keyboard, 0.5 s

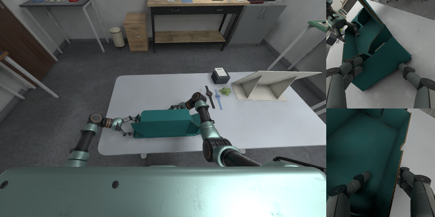R 70 714 400, -65 76 -6, -41 -28 87, 44, tips 0 -31 145, 12 30 147, -12 31 147. L -199 697 295, 80 59 9, -36 59 -73, 80, tips 0 49 145, 12 -47 147, -12 -48 147. Base. Head 0 57. Camera 741, 0 84 54, 100 0 0

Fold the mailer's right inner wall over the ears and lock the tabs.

R> d1 z14 L> a44 r9 w2 k1 e4 j4 x14 thumb 0 -12 0 index 0 9 0 middle 0 7 0
